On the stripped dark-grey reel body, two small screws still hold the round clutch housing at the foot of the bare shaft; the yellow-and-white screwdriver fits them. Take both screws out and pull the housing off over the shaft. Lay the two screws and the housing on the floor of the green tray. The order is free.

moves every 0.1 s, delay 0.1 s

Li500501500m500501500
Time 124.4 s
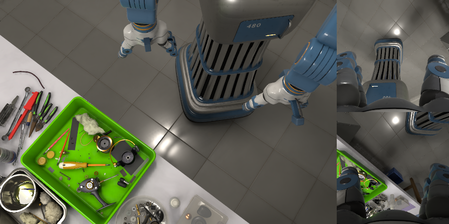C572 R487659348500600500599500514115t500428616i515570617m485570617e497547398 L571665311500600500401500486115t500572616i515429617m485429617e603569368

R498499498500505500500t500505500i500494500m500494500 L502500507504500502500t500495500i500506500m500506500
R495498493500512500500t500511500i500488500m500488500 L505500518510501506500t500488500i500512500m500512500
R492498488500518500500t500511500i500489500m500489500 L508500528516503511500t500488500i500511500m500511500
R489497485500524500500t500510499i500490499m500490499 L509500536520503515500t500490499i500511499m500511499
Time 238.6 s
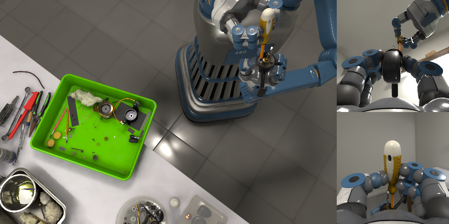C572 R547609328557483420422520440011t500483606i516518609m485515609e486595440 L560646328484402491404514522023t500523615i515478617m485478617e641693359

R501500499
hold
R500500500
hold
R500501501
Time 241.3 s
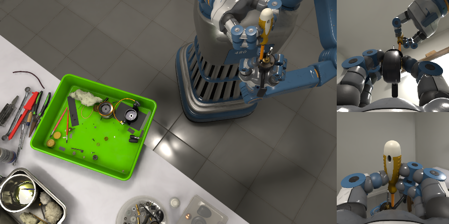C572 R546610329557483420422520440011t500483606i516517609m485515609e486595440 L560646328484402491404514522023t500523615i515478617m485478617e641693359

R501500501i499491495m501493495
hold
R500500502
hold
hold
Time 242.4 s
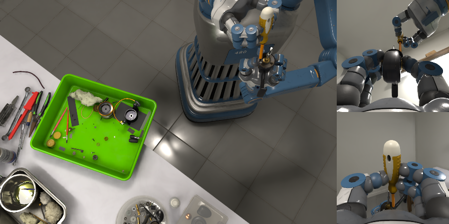C572 R547610329557483420422520440011t500483606i516517609m485516609e486596440 L560646328484402491404514522023t500523615i515478617m485478617e641693359

hold
hold
R501500500
hold
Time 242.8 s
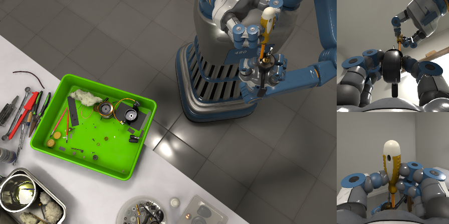C572 R547610329557483420422520440011t500483606i516517609m485516609e486595440 L560646328484402491404514522023t500523615i515478617m485478617e641693359

hold
R500500499
hold
R500500499
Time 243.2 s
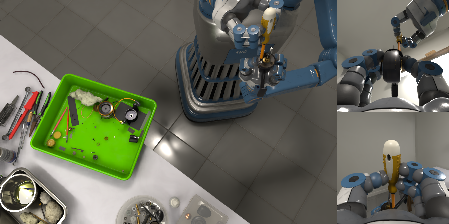C572 R547610329557483420422520440011t500483606i516517609m486516608e487595440 L560646328484402491404514522023t500523615i515478617m485478617e641693359

R500500499
Li491513493
R500500499
Re498500498
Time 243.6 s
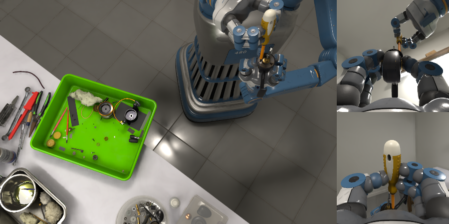C572 R547610328557483420422520440011t500483606i516517609m485516608e487595439 L560646328483402491404514522023t500523615i515478617m485478617e641693359

hold
Rt500510493i499491494m499493495
hold
R500500501
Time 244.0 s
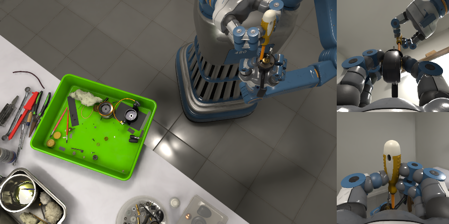C572 R547610328557483420422520440011t500483607i516517609m485516608e486595439 L560646328483402491404514522023t500523615i515478617m485478617e641693359

hold
R500500502
R499500502
R499500502
R500500502
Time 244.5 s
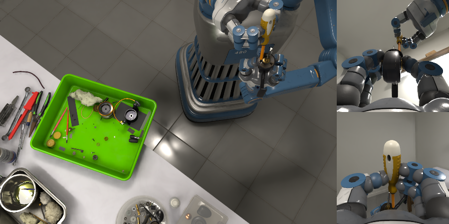C572 R547610328557483420422520440011t500483607i516517609m485516608e486595439 L560646328483402491404514522023t500523615i515478617m485478617e641693359

R500499502
R500499502
hold
R500500502
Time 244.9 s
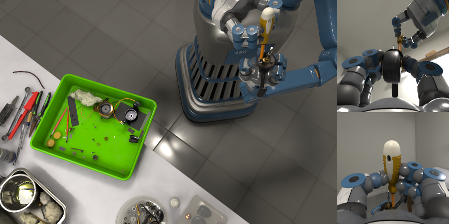C572 R547610329557483420422520440011t500483607i516517609m485516608e486595440 L560646328484402491404514522023t500523615i515478617m485478617e641693359

hold
hold
hold
R501499497503499501500
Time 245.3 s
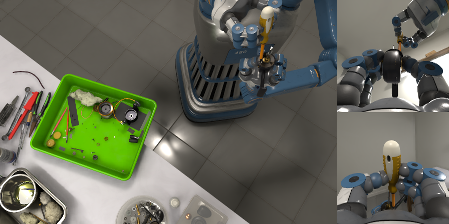C572 R547610329557483420422520440011t500483607i516517609m485516608e486596440 L560646328484402491404514522023t500523615i515478617m485478617e641693359

R502499493506499502500
R503500491509499503500
R504500490510498503500
R503500491508498503500
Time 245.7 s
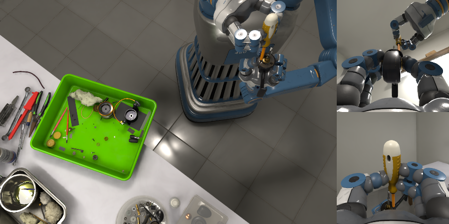C572 R548610326559493420423523441011t500483607i516517609m485516608e485596439 L560646328484402491404514522023t500523615i515478617m485478617e641693359

R501501493506498502500 L500499500500501500500
R501501496504498501500e489507492 L500499500501506501500
R500500499501498501500e489508494 L501498499502514502500
R499499501499496500500 L501498497504526502500
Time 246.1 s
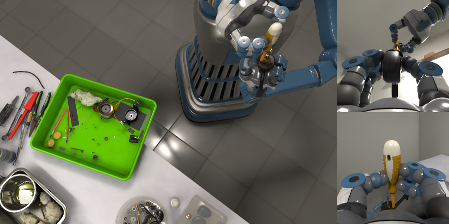C572 R549610323562501421424526441011t500483607i516517609m485516608e481598435 L560646328484402491405513529023t500523615i515478617m485478617e641693359

R500500501499494499500 L501498495507536503500
R500500500498493499500 L500499493509545505500
R500500500498492499500 L499500492510551506500
R500500500498491499500 L498500493510553505500
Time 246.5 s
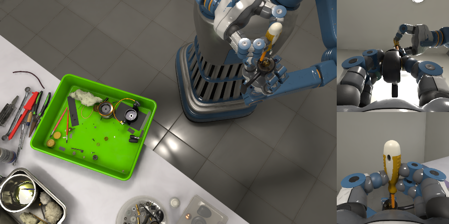C572 R549610323569498427430525433011t500483607i516517609m485516608e474604431 L560646325484402489438502578023t500523615i515478617m485478617e641690357

R500500501498491499500e498501493 L497499494510553505500
R501500501499491500500 L495500495510553506500
R500500500499491500500 L494500496510553506500
R499500500498492499500 L493500497510553505500
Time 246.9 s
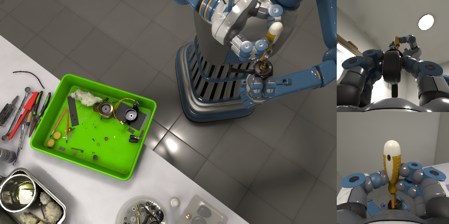C572 R549610323578496437440525424011t500483607i516517609m485515608e473604427 L558647323482402488514486598023t500523615i515478617m485478617e640685355

R500500500498492499500 L493500498510553505500
R500500500498491499500 L492500500511554505500
R500500501498491499500 L492500502511554505500
R500500501498491499500 L493499503510553505500
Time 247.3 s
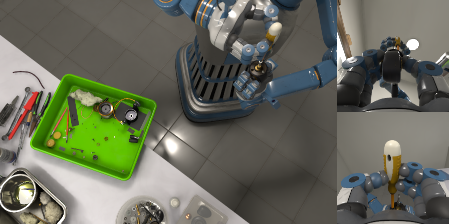C572 R549610323585493448451523416011t500483607i516517609m485515608e475602423 L555648322480403488581477553023t500523615i515478617m485478617e637682354

R500500500498491500500 L493498505510553506500
R500500500498492500500 L494499506511553505500
R500500500498492499500 L496499507511554505500
R500499501498491499500 L497498508510554505500
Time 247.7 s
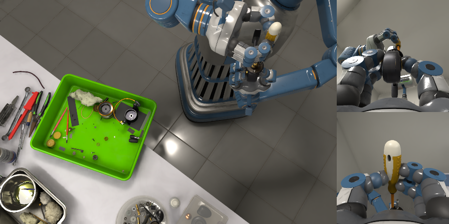C572 R548610323591491460463522410011t500483607i516517609m485515608e476601418 L552648324479403489595482474023t500523615i515478617m485478617e635680353

R500500500498491499500 L498497508510553505500
R500500500498492499500 L500497508510553505500
R500500501498492500500 L502497508510553505500
R500500501498491500500 L504497508510553505500
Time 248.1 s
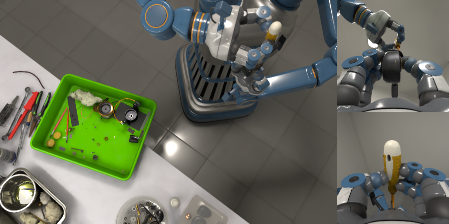C572 R548610323596489473475519405011t500483607i516517609m485515608e476601412 L552648328479403491546498411023t500523615i515478617m485478617e634678352

R500500500499491499500 L505497507510554505500
R500500500499492499500 L506497504510554505500
R500500500498492499500 L507497503510553505500
R500499501498492499500 L507496503509550505500
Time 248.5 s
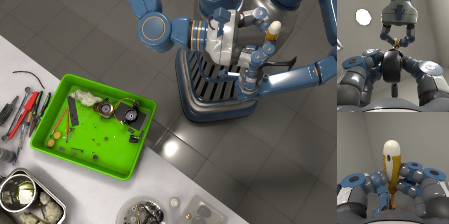C572 R548610323598487486488518402011t500483607i516517609m485516608e475604405 L554647330480402492467514407023t500523615i515478617m485478617e636675352

R500500500498492500500 L506497501508545505500
R500500500499494500500 L505498500507536504500
R501500500499496500500 L504498500505526502500
L502499501502514501500
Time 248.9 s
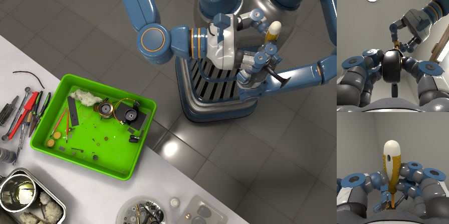C572 R548610323599486496499516401011t500483607i516517609m485515608e473608399 L557647330482402492418519446023t500523615i515478617m485478617e637674352

R500500501 L500500501500505501500
L500501501
L500502501
Rt500510492i499491495m500494497 L501502500
